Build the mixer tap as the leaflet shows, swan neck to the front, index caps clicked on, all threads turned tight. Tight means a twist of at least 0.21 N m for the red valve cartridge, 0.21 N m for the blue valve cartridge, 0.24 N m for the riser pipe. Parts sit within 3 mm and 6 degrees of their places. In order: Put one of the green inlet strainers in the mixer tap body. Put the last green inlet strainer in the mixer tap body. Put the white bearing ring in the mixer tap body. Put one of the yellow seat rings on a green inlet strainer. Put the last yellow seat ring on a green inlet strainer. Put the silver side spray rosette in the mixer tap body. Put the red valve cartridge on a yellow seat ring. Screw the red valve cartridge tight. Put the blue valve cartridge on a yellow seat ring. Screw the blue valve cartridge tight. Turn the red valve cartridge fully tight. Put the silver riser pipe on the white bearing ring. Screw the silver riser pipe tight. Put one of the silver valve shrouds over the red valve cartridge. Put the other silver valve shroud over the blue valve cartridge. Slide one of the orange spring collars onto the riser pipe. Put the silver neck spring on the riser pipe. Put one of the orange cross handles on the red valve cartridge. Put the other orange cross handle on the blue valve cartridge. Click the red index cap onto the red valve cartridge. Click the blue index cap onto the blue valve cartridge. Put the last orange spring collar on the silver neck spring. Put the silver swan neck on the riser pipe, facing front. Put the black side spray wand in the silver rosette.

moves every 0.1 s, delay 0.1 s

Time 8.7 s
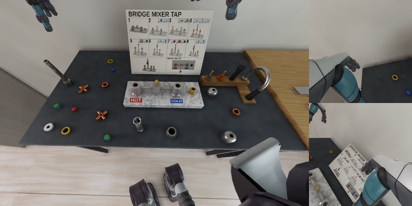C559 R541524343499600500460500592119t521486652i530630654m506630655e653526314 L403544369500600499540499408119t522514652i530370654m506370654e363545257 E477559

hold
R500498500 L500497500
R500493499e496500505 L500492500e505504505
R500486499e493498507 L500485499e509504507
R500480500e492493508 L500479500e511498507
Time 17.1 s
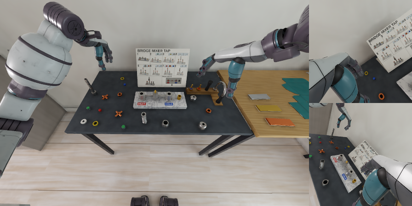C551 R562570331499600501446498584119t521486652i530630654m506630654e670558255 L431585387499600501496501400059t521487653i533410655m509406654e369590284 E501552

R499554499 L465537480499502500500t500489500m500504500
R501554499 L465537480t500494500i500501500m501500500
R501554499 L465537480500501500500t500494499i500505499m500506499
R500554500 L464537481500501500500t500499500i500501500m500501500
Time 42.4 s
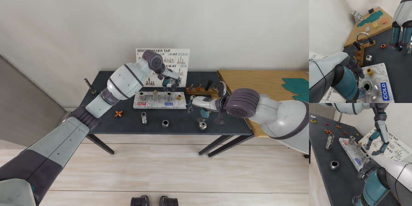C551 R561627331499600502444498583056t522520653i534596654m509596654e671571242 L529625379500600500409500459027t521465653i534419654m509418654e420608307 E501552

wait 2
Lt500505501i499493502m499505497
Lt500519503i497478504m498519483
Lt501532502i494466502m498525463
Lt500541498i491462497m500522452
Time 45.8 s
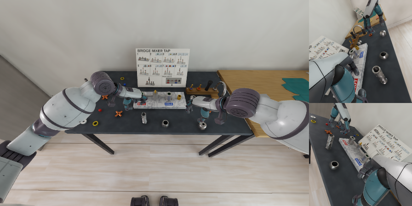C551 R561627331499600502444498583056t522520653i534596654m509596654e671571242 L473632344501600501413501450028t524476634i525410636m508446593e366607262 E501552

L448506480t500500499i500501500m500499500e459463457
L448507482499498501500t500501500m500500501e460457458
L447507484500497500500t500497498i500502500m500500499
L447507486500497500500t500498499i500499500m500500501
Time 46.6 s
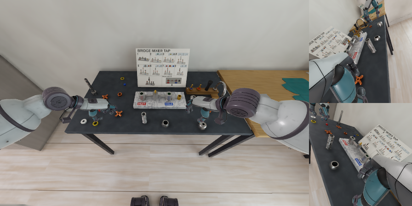C551 R561627331499600502444498583056t522520653i534596654m509596654e671571242 L428637330501600501418502443024t524473633i525411635m508445593e337568228 E501552

L445507502500497500500
L445507503500497500500
L445507503500497500500
L447507503
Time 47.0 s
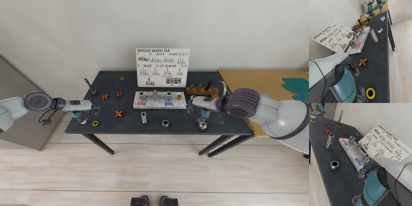C551 R561627331499600502444498583056t522520653i534596654m509596654e671571242 L405640330502600501421502439024t524473633i525411635m508446593e333543224 E501552

L456511502500498500500
L468514502500498500500
L482514501
L493511500
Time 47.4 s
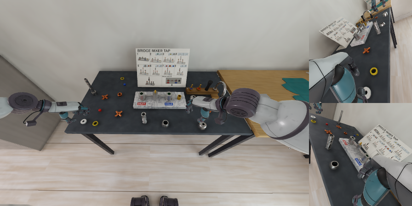C551 R561627331499600502444498583056t522520653i534596654m509596654e671571242 L386645331502600501423503437024t524473633i525411635m508446593e333533224 E501552

L499507499
hold
hold
hold
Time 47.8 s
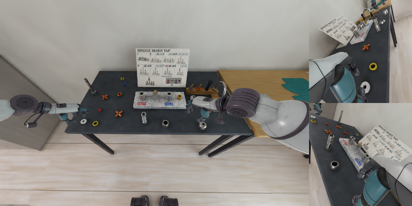C551 R561627331499600502444498583056t522520653i534596654m509596654e671571242 L384648331502600501423502437024t524473633i525411635m508446593e333536224 E501552

L500505501
L500511501
L500518500
L500520500
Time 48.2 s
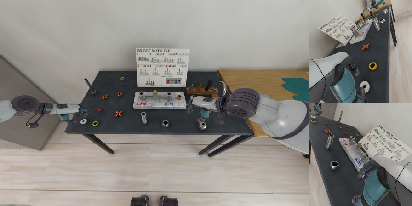C551 R561627331499600502444498583056t522520653i534596654m509596654e671571242 L384650331502600501423502437024t524473633i525411635m508446593e333539224 E501552

L499519500
L499513501
L500506500
L501502500
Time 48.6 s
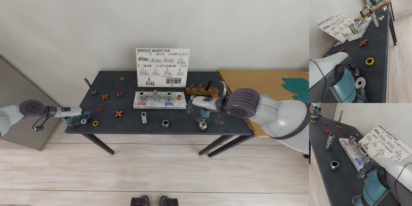C551 R561627331499600501444498583056t522520653i534596654m509596654e671571242 L384657331502600501423502437024t524473633i525411635m508446593e333547223 E501552

L500500500
Lt500499500i500502500
Lt500495500i500505500
hold
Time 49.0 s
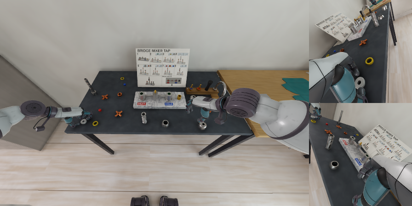C551 R561627331499600502444498583056t522520653i534596654m509596654e671571242 L384658331502600501423502437024t524473633i525411635m508446593e333548223 E501552

Li500505500
Lt500498500i500505500
hold
Lt500498500i500505500
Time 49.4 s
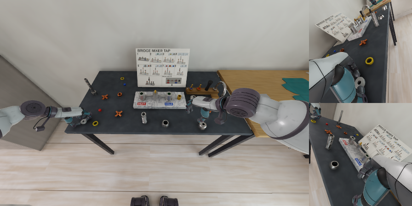C551 R561627331499600501444498583056t522520653i534596654m509596654e671571242 L384658331502600501423502437016t524468633i526417635m508446593e333548223 E501552

Lt500499500i500502500
Lt500500499m500500499
Lt501498499i501503498m500501496
hold
Lt500496499i501505498m500500496
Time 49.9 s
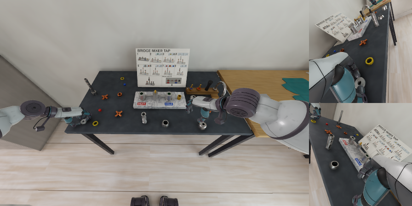C551 R561627331499600502444498583056t522520653i534596654m509596654e671571242 L384658331502600501423502437015t524468633i526419636m508446592e333548223 E501552

Lm500500496
Lm500500496
Lm500500496
L500500500
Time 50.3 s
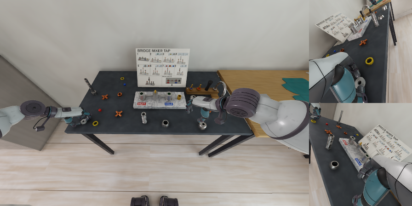C551 R561627331499600502444498583056t522520653i534596654m509596654e671571242 L384658331502600501423502437014t524467633i526419636m508446586e333548223 E501552

L500496500m500500496
L501491500
L506483502m500500496
L513478505
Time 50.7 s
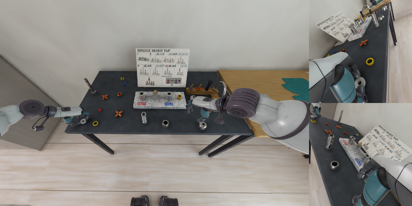C551 R561627331499600501444498583056t522520653i534596654m509596654e671571242 L384656331502600501423502437014t524467633i526419636m508446582e333545223 E501552

L526478510m500499498
L539483514
L546487517
L548487519
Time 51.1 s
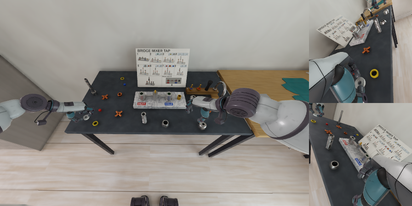C551 R561627331499600501444498583056t522520653i534596654m509596654e671571242 L394648335502600501423502437014t524467634i526419636m508445579e334550224 E501552

L550487519
L550488519e515547523
L550487519
L550487519
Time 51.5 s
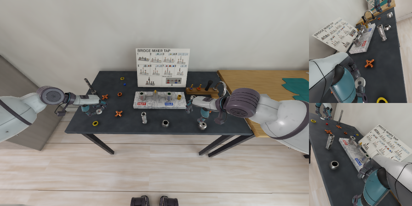C551 R561627331499600501444498583056t522520653i534596654m509596654e671571242 L415642343502600501423502437014t524467634i526419636m508445579e339572231 E501552

L550487518
L550487518
L550487518
L550487519
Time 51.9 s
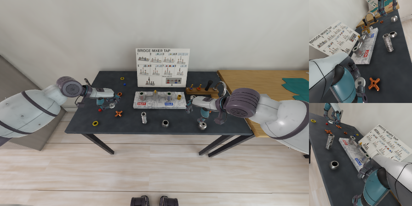C551 R561627331499600501444498583056t522520653i534596654m509596654e671571242 L436637352502600501422502437014t524467634i526419636m508445579e348589245 E501552

L549487519
L550488519
L550487519
L550487518
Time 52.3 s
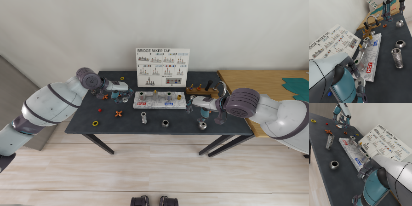C551 R561627331499600501444498583056t522520653i534596654m509596654e671571242 L457631360502600501422502437014t524467634i526419636m508445579e362600263 E501552

L550487518
L550487519
L549487519
L549487518
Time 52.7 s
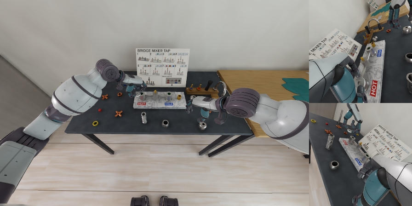C551 R561627331499600501444498583056t522520653i534596654m509596654e671571242 L476627368502600501422502437014t524467634i526419636m508445579e378606280 E501552

L549487518
L546490517
L535501513
L522512508
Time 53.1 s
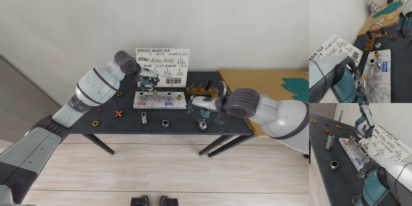C551 R561627331499600501444498583056t522520653i534596654m509596654e671571242 L497621376501600501422502437014t524467634i526419636m508445579e395607295 E501552

L509516504
L502512501
L500506500
L500503499
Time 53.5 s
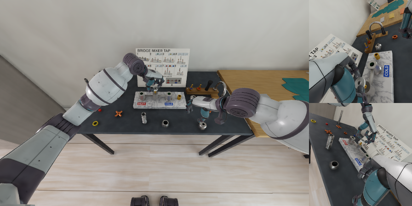C551 R561627331499600501444498583056t522520653i534596654m509596654e671571242 L505626379501600501422502437014t524467634i526419636m508445579e400609297 E501552

hold
hold
L500502500
L500504501
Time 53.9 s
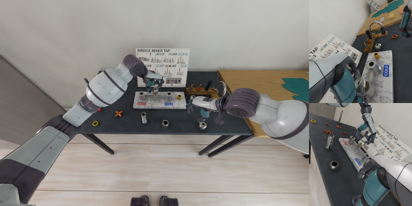C551 R561627331499600502444498583056t522520653i534596654m509596654e671571242 L505627379502600501422502437014t524467634i526419636m508445579e400610296 E501552

L500505501
L499503501
L499502500
L499501499
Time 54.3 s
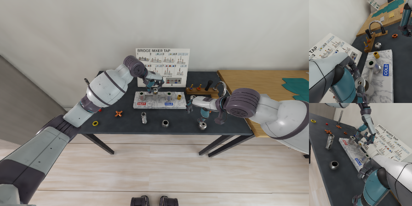C551 R561627331499600501444498583056t522520653i534596654m509596654e671571242 L505628379501600501422502437014t524467634i526419636m508445579e400610295 E501552

hold
L501501499
hold
L502501500
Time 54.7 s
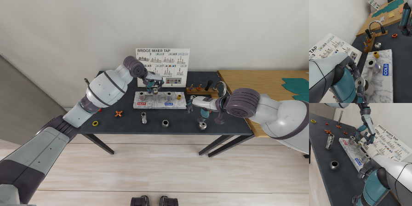C551 R561627331499600502444498583056t522520653i534596654m509596654e671571242 L505629379502600501422502437014t524467634i526419636m508445579e400611295 E501552

L501501501
hold
L499501501
L499501500
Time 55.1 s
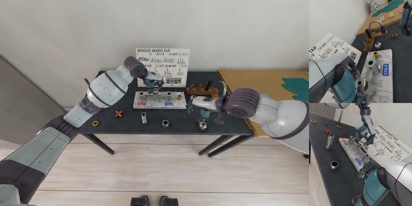C551 R561627331499600501444498583056t522520653i534596654m509596654e671571242 L505629379501600501422502437014t524467634i526419636m508445579e400611295 E501552

hold
hold
hold
L500502500
L500505500
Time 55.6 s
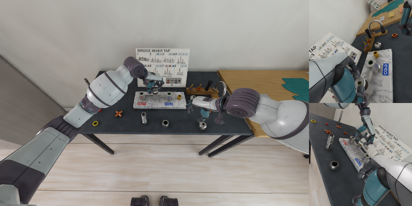C551 R561627331499600502444498583056t522520653i534596654m509596654e671571242 L505629379502600501422502437014t524467634i526419636m508445579e400611295 E501552

L500508500
L500509500
L500508500
L500506500t500498499i501504499m500499499
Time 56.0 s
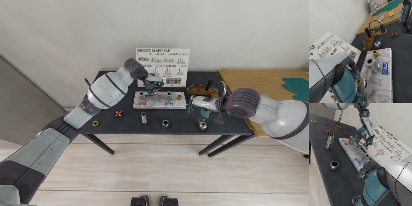C551 R561627331499600501444498583056t522520653i534596654m509596654e671571242 L505632379502600501422502437014t524467634i526419636m508445579e400612294 E501552

L500504500t500499500i500501500m500499500
Lt500501500i500499500m500501500
Lm500501501
Lt500502500i500499500
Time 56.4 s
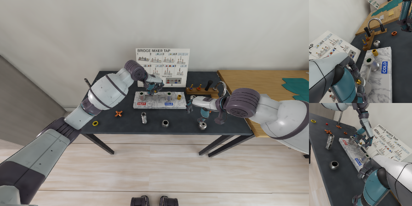C551 R561627331499600502444498583056t522520653i534596654m509596654e671571242 L505634379502600501422502437015t524467634i526419636m508444579e400613294 E501552

Lt500502500i500498500
Lt500504500i499496500
Li499495500m500500504
Lt500502500m500500507
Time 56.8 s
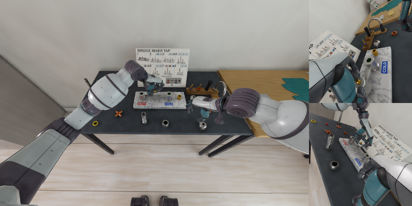C551 R561627331499600501444498583056t522520653i534596654m509596654e671571242 L505634379502600501422502437020t524470633i526416636m508445580e400613294 E501552

Lm500500507
L500499500t500499500m500500508
L500495500m500500506
L500490500m500500505
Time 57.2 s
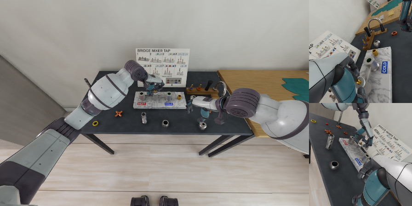C551 R561627331499600501444498583056t522520653i534596654m509596654e671571242 L505634379502600501422502437022t524471633i525413636m508446589e400613294 E501552

L500481500
L497475498
L486475493500499500500
L472483486500498500500t500501500i500499500e473491490
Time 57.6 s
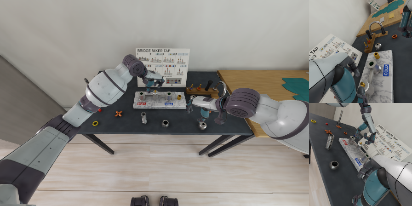C551 R561627331499600502444498583056t522520653i534596654m509596654e671571242 L504625379502600502422502437021t524471633i525413636m508446592e399610295 E501552

L461495480499497500500e463494477
L455505478499496500500
L453510477500496500500i500500499
L453512477500497500500
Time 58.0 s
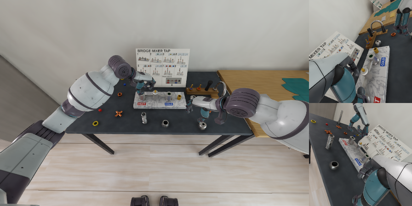C551 R561627331499600502444498583056t522520653i534596654m509596654e671571242 L488624370502600502426502433022t524471633i525412636m508446592e386608287 E501552

L454510477499497500500
L454510477499497500500
L454511477499496500500
L453511477499496500500
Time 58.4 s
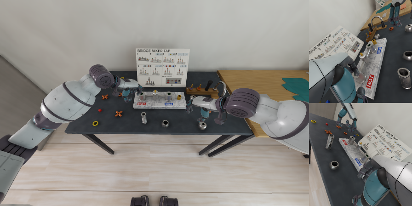C551 R561627331499600502444498583056t522520653i534596654m509596654e671571242 L468629360502600502429503430022t524471633i525412635m508446592e369605269 E501552

L453511477499497500500
L454511477500497500500
L454511477500496500500
L454510477499496500500
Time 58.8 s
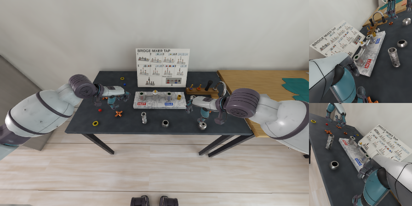C551 R561627331499600502444498583056t522520653i534596654m509596654e671571242 L448633350502600502433503426022t524471633i525412635m508446592e354596250 E501552

L454510477499497500500
L454511477499497501500e470446464
L454511478500497501500
L454510478500497500500
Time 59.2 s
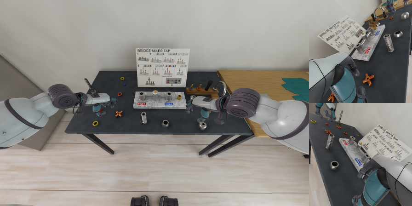C551 R561627331499600502444498583056t522520653i534596654m509596654e671570242 L429637339501600502437502422022t524471633i525412635m508446592e341577233 E501552

L455510478499496499500
L458511479499496500500
L466514484
L476516489500499500500
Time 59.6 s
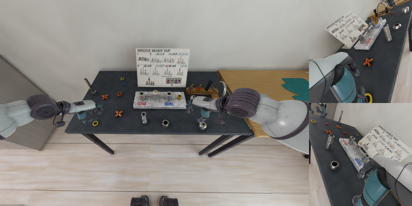C551 R561627331499600502444498583056t522520653i534596654m509596654e671571242 L410642330501600502441502419022t524471633i525412635m508446592e333545224 E501552

L487516493
L494512497
hold
hold
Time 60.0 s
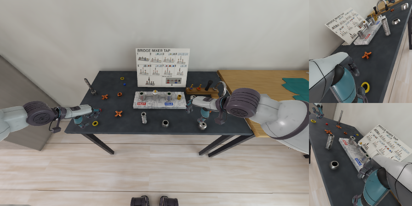C551 R561627331499600501444498583056t522520653i534596654m509596654e671571242 L405647327502600502441502419022t524471633i525412635m508446592e333537224 E501552

hold
hold
L501505501
L501511501
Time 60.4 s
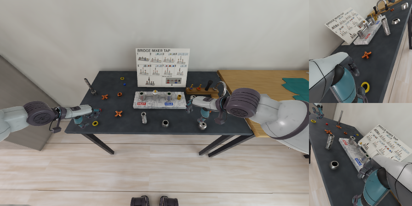C551 R561627331499600502444498583056t522520653i534596654m509596654e671571242 L405647327502600502441502419022t524471633i525412635m508446592e333538224 E501552

L500518501
L499521501
L500520500
L500514500
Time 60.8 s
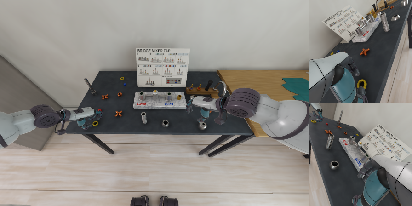C551 R561627331499600501444498583056t522520653i534596654m509596654e671571242 L405655328502600501441502419022t524471633i525412635m508446592e333546223 E501552

hold
L500502500
hold
Lt500498500i500501500
Lt500495500i500505501
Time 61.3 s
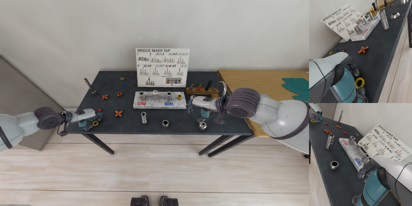C551 R561627331499600502444498583056t522520653i534596654m509596654e671571242 L405658328502600502441502419022t524471633i525412635m508446592e334550223 E501552

hold
Li501505500
Lt500498500i501506500
Li501506500
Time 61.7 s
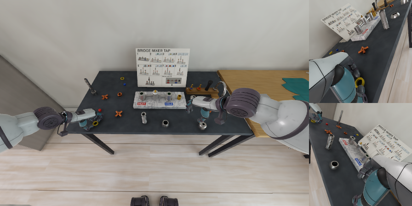C551 R561627331499600502444498583056t522520653i534596654m509596654e671571242 L405658328502600502441502419015t524467634i526418636m508446592e334550223 E501552

Li500502500
Lt500500499i500501499
Lt500498498i500502498m500500496
hold
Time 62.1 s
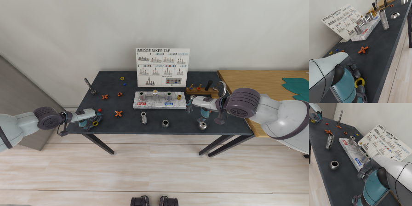C551 R561627331499600502444498583056t522520653i534596654m509596654e671571242 L405658328502600502441502419014t524467633i526420636m508446592e334550223 E501552

Lt501496499i501504499m500500496
Lt500496499i501505498m500500496
Lm500500496
L500500500m500500496
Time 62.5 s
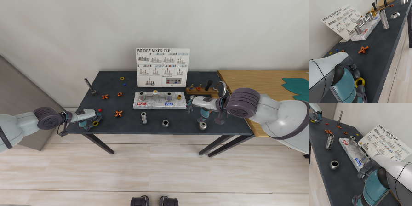C551 R561627331499600502444498583056t522520653i534596654m509596654e671571242 L405658328502600502441502419013t524466633i526420636m508446587e334550223 E501552

L500496500m500500496
L501491500
L504484502m500500496
L509479506
